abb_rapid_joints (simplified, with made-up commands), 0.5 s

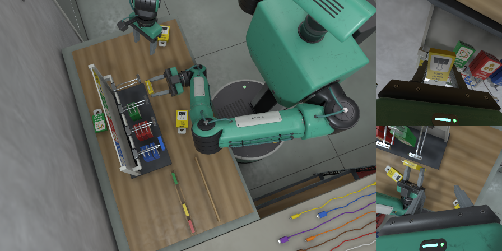R joints 93 66 -75 124 93 -93 35, 502 -292 1141, 23 10 -97, 39 -92 0, 68. L joints 85 -16 -126 95 -6 -111 -45, 541 -181 1007, 98 -10 14, 13 97 -19, 51. Torso joints 674. Base. Camera 596 251 2051, -11 -21 -97, -90 44 1
T_ROB_R: MoveAbsJ [93.4,65.9,-74.8,123.7,92.6,-92.5,35.1], v10, fine, tool0;
T_ROB_R: g_MoveTo 68.1;
T_ROB_L: MoveAbsJ [85.0,-15.8,-126.3,95.5,-5.6,-111.2,-45.3], v10, fine, tool0;
T_ROB_L: g_MoveTo 50.8;
Set_torso [673.8];
Set_base [0.0,0.0,0.0];

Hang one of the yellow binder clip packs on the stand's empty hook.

T_ROB_R: MoveAbsJ [93.0,66.1,-75.0,123.9,92.3,-92.2,35.1], v10, fine, tool0;
T_ROB_L: MoveAbsJ [80.5,-16.8,-124.3,87.8,-12.3,-108.4,-60.1], v80, fine, tool0;
T_ROB_L: g_MoveTo 47.0;
Set_torso [676.6];
Set_base [0.1,0.2,0.0];
